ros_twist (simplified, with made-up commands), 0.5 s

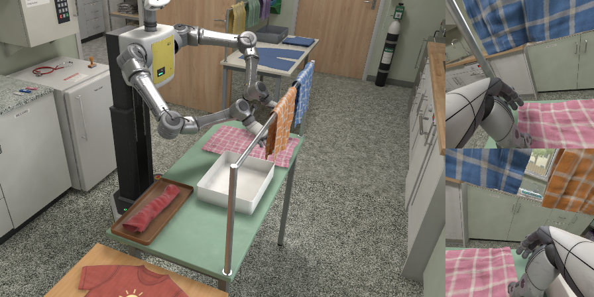R 764 -133 907, 23 23 -95, 88 -47 10, 56, tips 13 15 134, 25 87 135, 7 87 135, -12 88 131. L 765 106 908, 23 -24 -95, -88 -46 -10, 55, tips 13 -15 134, 25 -86 136, 7 -87 135, -12 -87 132. Base. Camera 1157 -1700 1847, -32 80 -51, 92 39 4

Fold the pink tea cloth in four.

right_twist: {linear: {x: -0.107, y: -0.017, z: -0.008}, angular: {x: -0.29, y: 0.13, z: 0.46}}
right_gripper: {position: 0.056}
right_thumb: {thumb_x: 0.000, thumb_y: 0.000, thumb_z: 0.000}
right_index: {index_x: 0.000, index_y: 0.000, index_z: 0.000}
right_middle: {middle_x: 0.000, middle_y: 0.000, middle_z: 0.000}
right_ring: {ring_x: 0.000, ring_y: 0.000, ring_z: 0.000}
left_twist: {linear: {x: -0.107, y: -0.003, z: -0.009}, angular: {x: 0.30, y: 0.12, z: -0.46}}
left_gripper: {position: 0.055}
left_thumb: {thumb_x: 0.000, thumb_y: 0.000, thumb_z: 0.000}
left_index: {index_x: 0.000, index_y: 0.000, index_z: 0.000}
left_middle: {middle_x: 0.000, middle_y: 0.000, middle_z: 0.000}
left_ring: {ring_x: 0.000, ring_y: 0.000, ring_z: 0.000}
cmd_vel: {linear: {x: 0.000, y: 0.000}, angular: {z: 0.000}}
